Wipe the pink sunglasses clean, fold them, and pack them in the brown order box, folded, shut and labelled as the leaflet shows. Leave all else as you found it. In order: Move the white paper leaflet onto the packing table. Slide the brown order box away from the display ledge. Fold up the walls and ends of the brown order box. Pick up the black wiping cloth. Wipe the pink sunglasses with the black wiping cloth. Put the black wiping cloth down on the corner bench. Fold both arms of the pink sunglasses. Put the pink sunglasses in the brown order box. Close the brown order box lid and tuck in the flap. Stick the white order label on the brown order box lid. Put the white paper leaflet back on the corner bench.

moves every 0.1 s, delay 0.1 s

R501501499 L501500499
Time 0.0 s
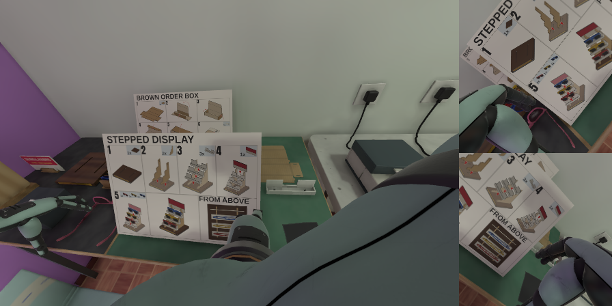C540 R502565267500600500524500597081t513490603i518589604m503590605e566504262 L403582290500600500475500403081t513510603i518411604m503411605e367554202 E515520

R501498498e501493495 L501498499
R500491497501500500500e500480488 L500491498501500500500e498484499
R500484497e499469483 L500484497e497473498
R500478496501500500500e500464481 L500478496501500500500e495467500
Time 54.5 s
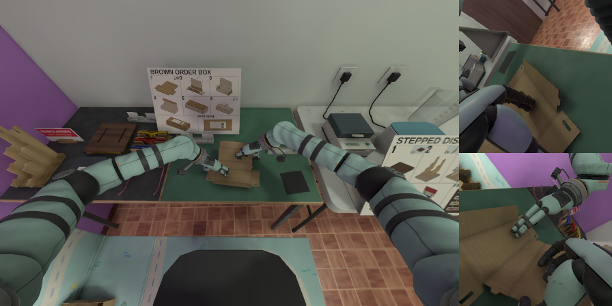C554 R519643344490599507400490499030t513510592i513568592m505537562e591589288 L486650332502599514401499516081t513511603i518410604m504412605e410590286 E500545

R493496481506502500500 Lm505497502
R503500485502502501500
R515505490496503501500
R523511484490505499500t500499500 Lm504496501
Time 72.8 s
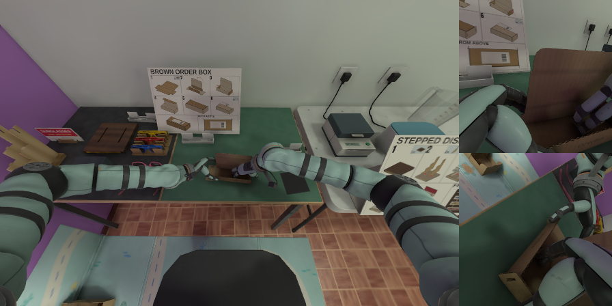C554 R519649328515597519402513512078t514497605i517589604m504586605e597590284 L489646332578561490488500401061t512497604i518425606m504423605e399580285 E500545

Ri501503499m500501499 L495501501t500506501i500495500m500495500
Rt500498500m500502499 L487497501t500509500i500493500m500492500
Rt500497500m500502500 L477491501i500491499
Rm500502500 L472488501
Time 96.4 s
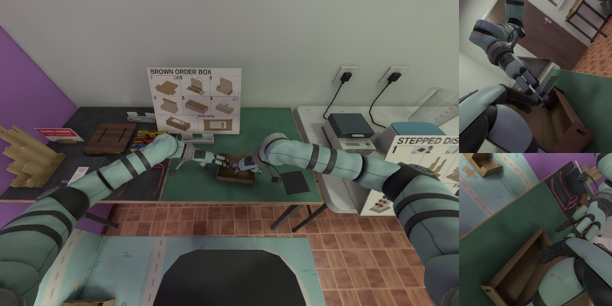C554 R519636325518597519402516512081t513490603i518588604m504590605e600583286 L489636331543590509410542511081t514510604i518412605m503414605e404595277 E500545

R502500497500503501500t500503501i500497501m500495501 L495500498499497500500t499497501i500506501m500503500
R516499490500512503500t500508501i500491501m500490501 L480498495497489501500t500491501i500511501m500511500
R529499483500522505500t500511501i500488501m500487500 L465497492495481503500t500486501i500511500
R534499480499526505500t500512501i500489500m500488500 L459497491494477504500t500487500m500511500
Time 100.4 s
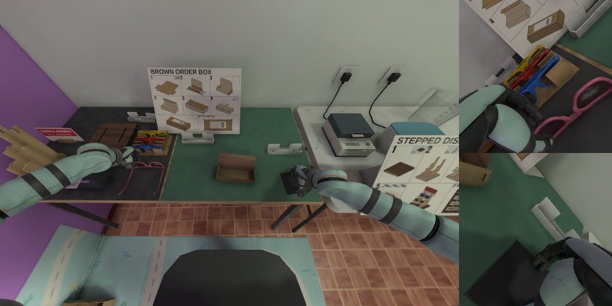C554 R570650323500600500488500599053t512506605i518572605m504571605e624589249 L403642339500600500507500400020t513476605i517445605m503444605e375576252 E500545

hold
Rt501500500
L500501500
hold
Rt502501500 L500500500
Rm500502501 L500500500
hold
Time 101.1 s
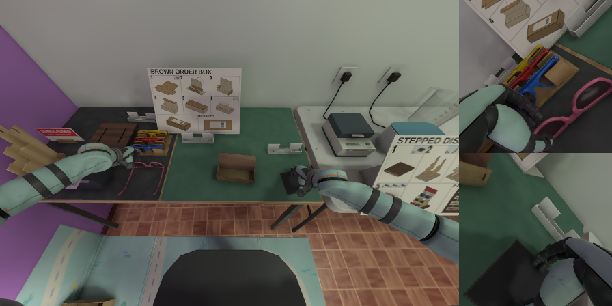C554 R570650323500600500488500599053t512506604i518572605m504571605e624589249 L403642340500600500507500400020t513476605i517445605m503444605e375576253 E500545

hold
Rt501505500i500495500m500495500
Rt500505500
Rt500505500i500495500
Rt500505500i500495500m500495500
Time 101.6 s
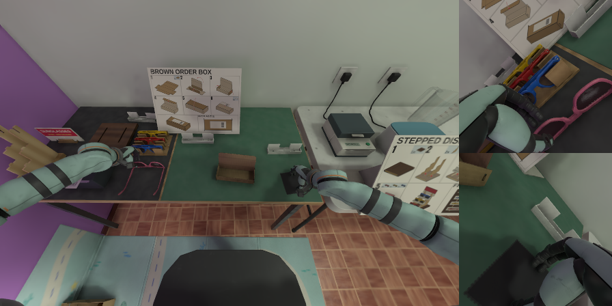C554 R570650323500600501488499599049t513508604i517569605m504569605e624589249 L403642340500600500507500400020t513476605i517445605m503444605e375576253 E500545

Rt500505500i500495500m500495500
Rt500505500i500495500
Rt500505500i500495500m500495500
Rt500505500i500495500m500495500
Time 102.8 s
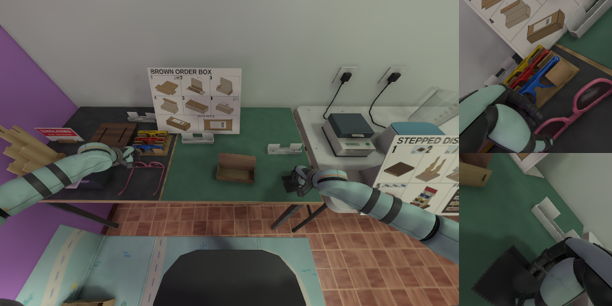C554 R570650323500600500488500599024t512517605i517553605m504553605e624589249 L403642340500600500507500400020t513476605i517445605m503444605e375576253 E500545

R500503499t500506500i500495500m500495500
Rt500506500i500495500m500495500
Rt500507500i500494500m500495500
Rt500507500i500494500m500495500
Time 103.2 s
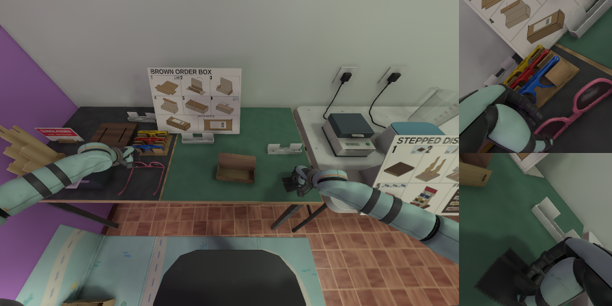C554 R570650323500600500488500599015t512521605i517548606m504548605e624589249 L403642340500600500507500400020t513476605i517445605m503444605e375576253 E500545

Rt500507500i500494499m500495500
Rt501507499i500494498m500495500
R500503500m500495500
Ri500498499m500499499
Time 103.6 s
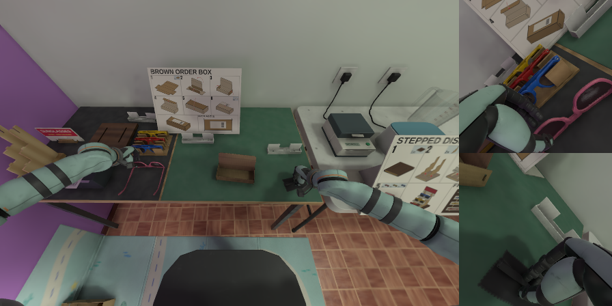C554 R570650323500600500488500599004t512526605i518542605m504542605e624589249 L403642340500600500507500400020t513476605i517445605m503444605e375576253 E500545

Rt501509498i500497499m500500499
Rt502513497i499494498m500499499
Rt502513496i499493497m500498499
hold
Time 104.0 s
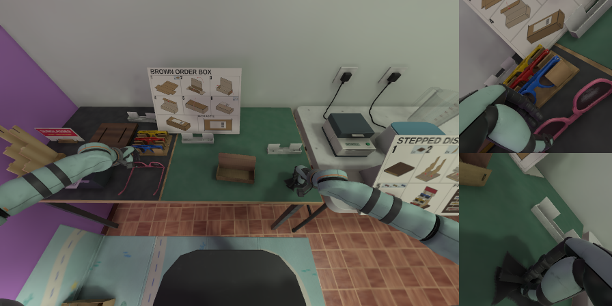C554 R570650323500600500488500599000t512529605i518541605m504541605e624589249 L403642340500600500507500400020t513476605i517445605m503444605e375576253 E500545

Rt502513496i499492497m500497499
hold
hold
hold
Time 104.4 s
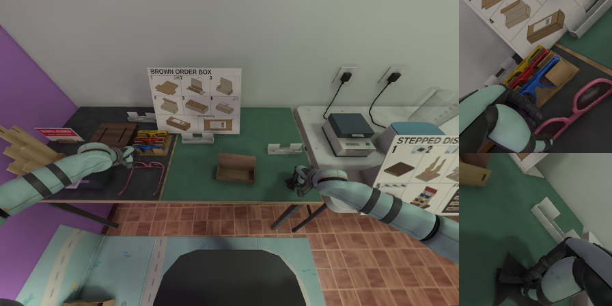C554 R570650323500600500488500599000t512529605i518540605m503540605e624589249 L403642340500600500507500400020t513476605i517445605m503444605e375576253 E500545

Lt500495500i500505500m500504501
hold
Lt500495500i500506500m500505500
Lt500494500i500506500m500506500
Lt500495500i500506500m500506500
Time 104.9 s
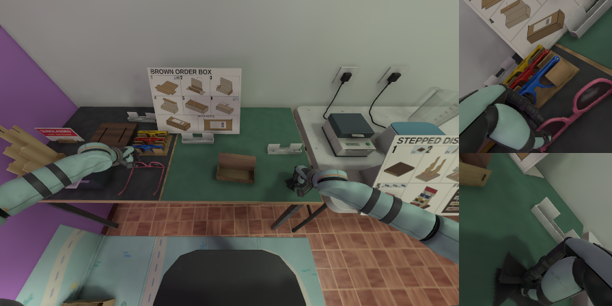C554 R570650323500600500488500599000t512529605i518540605m503540605e624589249 L403642340500600500507500400010t513472605i517450606m503449605e375576253 E500545

Lt500495500i500506500m500505500
Lt500494500i500506500m500506500
Lt500494498i500505498m500502499
Lt501484493i499511495m501504497
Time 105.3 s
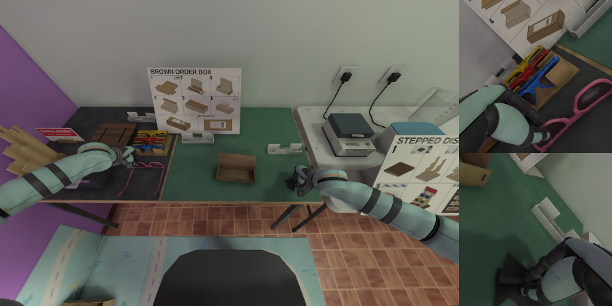C554 R570650323500600500488500599000t512529605i518540605m503540605e624589249 L403642340500600500507500400001t513468606i518455606m503454606e375576253 E500545

Lt503475487i499515492m501507495
R500490499 L499496500t504472485i499515491m501508495
R500468499 L500487500t505471486i499517491m500509496
R492456498500499500500m501497499 L500477499t504473487i500519491
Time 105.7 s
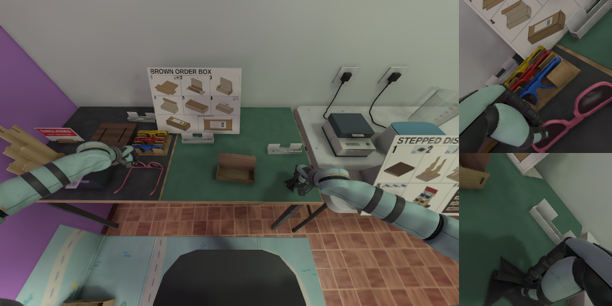C554 R570646323500600500488500599000t512530605i518540605m503539605e625588249 L403640340500600500507500400000t512466604i516455605m504455605e374575252 E500545

R480458494500496501500t502513496 L499468499
R468465491501493502500 L499461499t503474487i498520490m501510495
R459475489502490502500 L499454498501500499500
R453481488503489502500m500497498 L501457496505502498500
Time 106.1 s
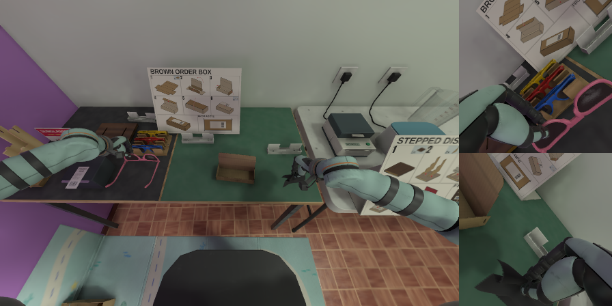C554 R562630321498600501483498598000t512530605i518540605m504539605e627581253 L403627340500600500507500400000t513466604i518456606m503455605e372567252 E500545

R452482488503489503500 L505471492511504496500
R452482488502488503500 L507484490516505495500
R452482488502488503500 L507492489517506494500
R452482488502489503500 L507498489517506494500
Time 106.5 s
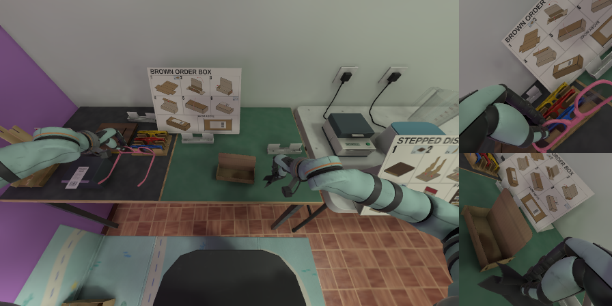C554 R541621316494600505466493594000t512530605i518540605m504539605e619587262 L405613338505599516503516401000t513466604i518456606m504455605e368557244 E500545

R452482488503489503500 L508501489517506494500
R452483488503489503500 L508501489517506494500
R452483488502489503500 L508502489517506494500
R452482488502488503500 L507502489517506494500
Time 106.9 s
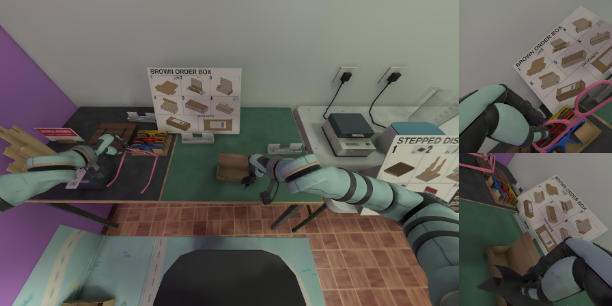C554 R517612310488599508449487585000t512530605i518540605m504539605e607592274 L410611333517589542496543410000t513466604i518456606m504455605e367562233 E500545

R453482488502488503500 L506502489518506494500
R453482488503489503500 L507503490518506494500
R453482488503489503500 L507503490517505494500
R453482488502489503500 L506503490517505494500
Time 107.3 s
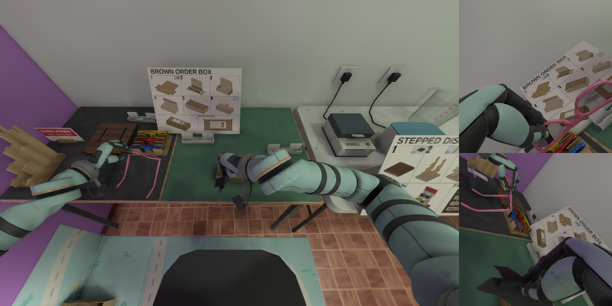C554 R498605306484598509437483576000t512530605i518540605m504539605e590593286 L414610330527576559493563422000t513466604i518456606m504455605e372582220 E500545

R453482488502489504500 L507503490518505495500t505473486
R453482488503489504500 L508503490518506494500
R453482488503488503500 L508502490517506494500
R464487491502491503500 L507503490517506494500
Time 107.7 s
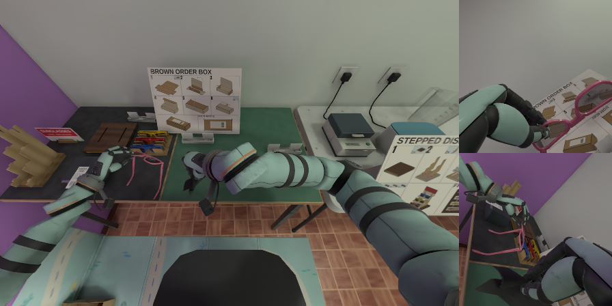C554 R475595300478597509425477562000t511530605i518540605m504539605e571590294 L418610326540553575493583445000t513466604i518456606m504455605e384599211 E500545

R483495495501496502500 L507503491517506494500
L509502491517506495500
L509501491517506495500
L508502492517506494500
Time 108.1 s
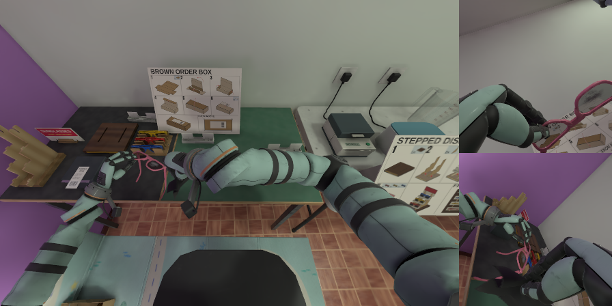C554 R468593298476597509422475557000t511530605i518540605m504539605e563588296 L421610322550529582496595469000t513466604i518456606m504455605e395610209 E500545

L508502492517506494500
L507502494513504495500
L503501497
hold
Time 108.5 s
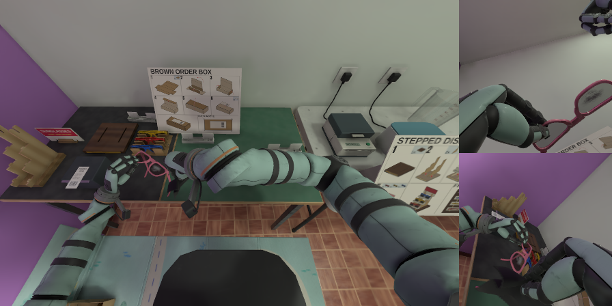C554 R468593298475596509422475557000t511530605i518540605m504539605e563588296 L425610320556507582502599490000t513466604i518456606m504455605e403616213 E500545

R500500499 L500501499500501500500
L500501499
hold
hold
R486515510 L500508499501499498500
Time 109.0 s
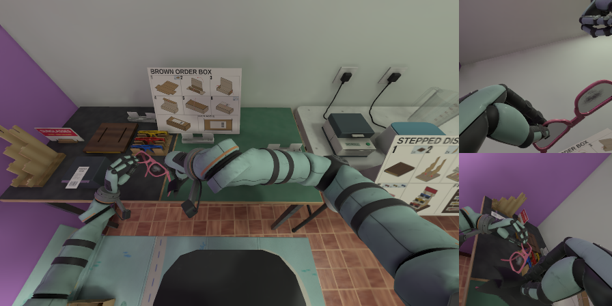C554 R468592298475596509422475557000t511530605i518540605m504539605e563588296 L425610320557507582502599490000t513466604i518456606m504455605e403616213 E500545

R472530519 L500516500503499495500
R471535519 L500518501504499494500
R476534515 L501517500503499494500
R479529512 L501510499502499497500
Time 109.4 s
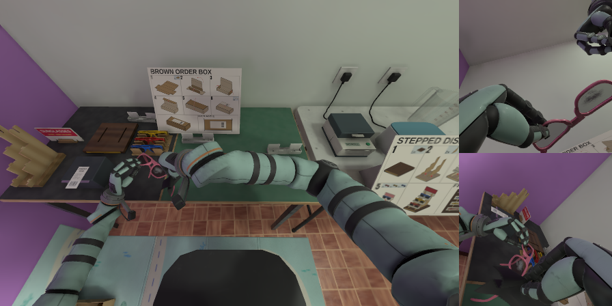C554 R460601304476597509422475557000t511530605i518540605m504539605e558591294 L425614320557502582507599493000t513466604i518456606m504455605e406618216 E500545

R480521512 L501503499
R479514512
R478509513
R481506512
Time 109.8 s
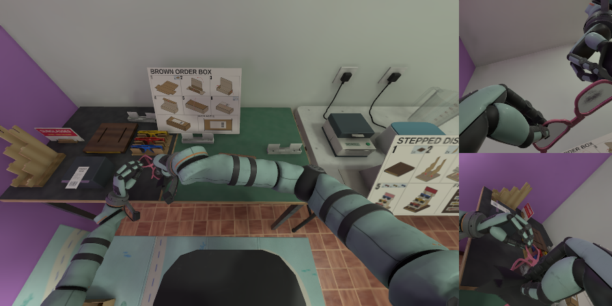C554 R451612310476597509422475557000t511530605i518540605m504539605e551593292 L425617320556498583511599495000t513466604i518456606m504455605e408620217 E500545

R484505510
R486505509
R489505506
R499504500
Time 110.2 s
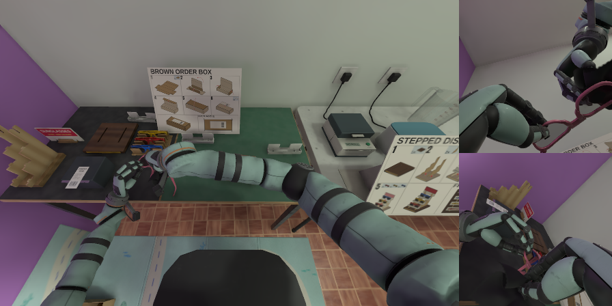C554 R442614316476597509422475557000t511530605i518540605m504540605e544591292 L425617320556498583511599495000t513466604i518456606m504455605e408620217 E500545

R508504494e509501501
R512504491
R511504491
R503503498
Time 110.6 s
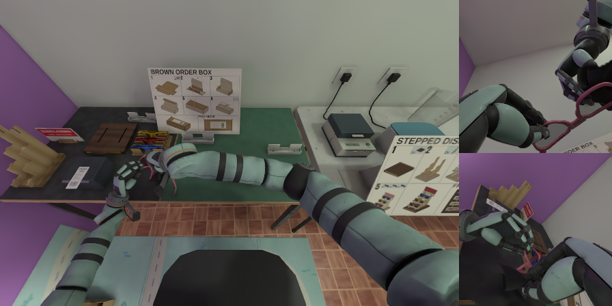C554 R444615315475596509422474557000t511530605i518540605m504540605e546591292 L425617320556498583511599495000t513466604i518456606m504455605e408620217 E500545

R494503507
R489503510
R490503509
R499504502
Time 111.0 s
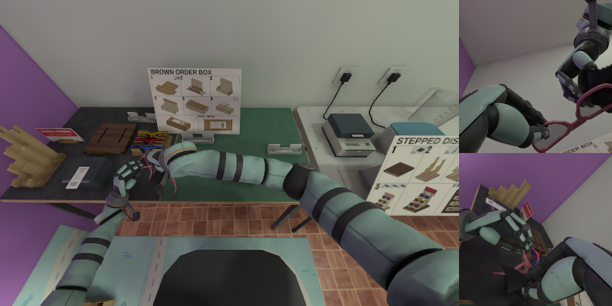C554 R442615316475597509422475557000t511530605i518540605m504540605e544590292 L425617320556498583511599495000t513466604i518456606m504455605e408620217 E500545

R508504494
R513504491
R511503491
R501503496 Lt506473486
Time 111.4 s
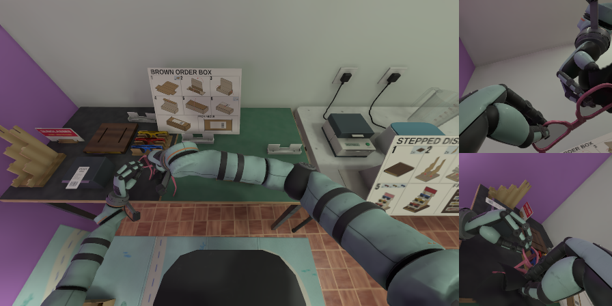C554 R444615316475596509422474557000t511531605i518540605m504540605e546591292 L425617320556498583511599495000t513466604i518456606m504455605e408620217 E500545

R491503502
R486502505
R486503504
R496504498
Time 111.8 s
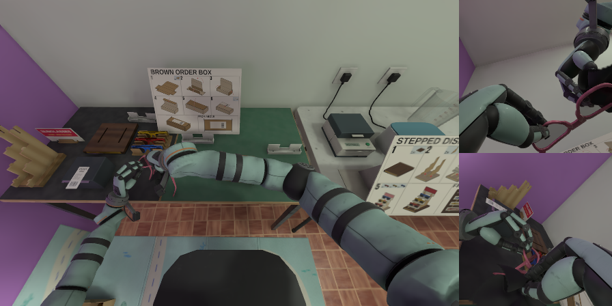C554 R443615316475596509422475557000t511530605i518540605m504540605e544590292 L425617320556498583511599495000t513466604i518456606m504455605e408620217 E500545

R506504491
R511504488
R510504489
R501503496
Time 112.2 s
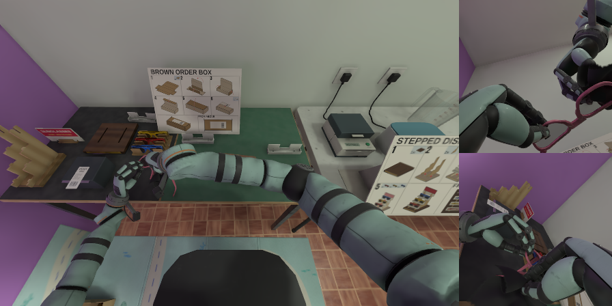C554 R443615314475596509422474557000t511531605i518540605m504540605e545592292 L425617320556498583511599495000t513466605i518456606m504455605e408620217 E500545

R491503504
R487503507
R489504507
R499504502
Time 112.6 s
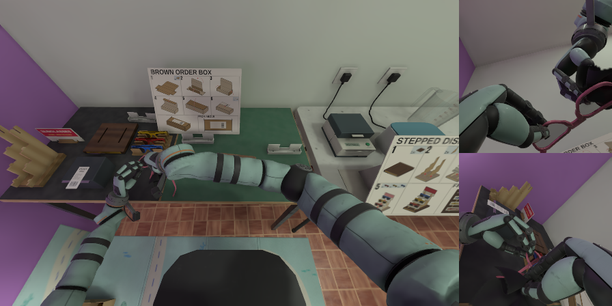C554 R441614315475597509422475557000t511531605i518540605m504540605e543591292 L425617320556498583511599495000t513466604i518456606m504455605e408620217 E500545

R509505496
R514505493
R515501492e515502503
R513484494
